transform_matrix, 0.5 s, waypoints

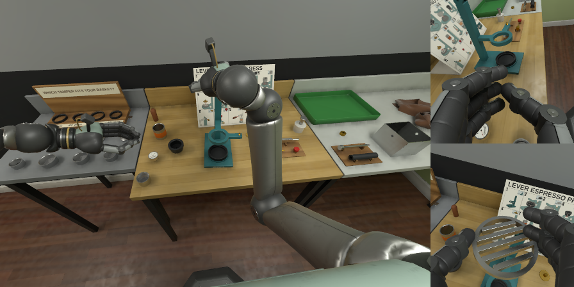R 633 -50 384, 91 15 -39, 25 -94 22, 57, tips 0 -42 144, 23 33 146, 0 33 146, -23 49 147. L 545 207 240, 25 -88 -40, -95 -16 -26, 0, tips 0 7 144, 23 -3 146, 0 -7 147, -23 -2 146. Base. Camera 133 -7 642, 67 -9 -74, -13 -99 0
right matrix: 0.335 0.247 0.909 0.633 0.292 -0.945 0.149 -0.050 0.896 0.215 -0.388 0.384; gripper: 0.057; thumb: 0.000 -0.042 0.144; index: 0.023 0.033 0.146; middle: 0.000 0.033 0.146; ring: -0.023 0.049 0.147
left matrix: -0.161 -0.954 0.255 0.545 -0.448 -0.159 -0.880 0.207 0.880 -0.256 -0.401 0.240; gripper: 0.000; thumb: 0.000 0.007 0.144; index: 0.023 -0.003 0.146; middle: 0.000 -0.007 0.147; ring: -0.023 -0.002 0.146
base: 0.000 0.000 0.000

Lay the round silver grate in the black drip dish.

right matrix: 0.161 0.148 0.976 0.607 0.232 -0.967 0.108 -0.190 0.959 0.209 -0.190 0.309; gripper: 0.042; thumb: 0.000 -0.030 0.143; ring: -0.023 0.032 0.146
left matrix: -0.161 -0.954 0.255 0.545 -0.448 -0.159 -0.880 0.206 0.880 -0.256 -0.401 0.240; thumb: 0.000 0.005 0.143; middle: 0.000 -0.004 0.146
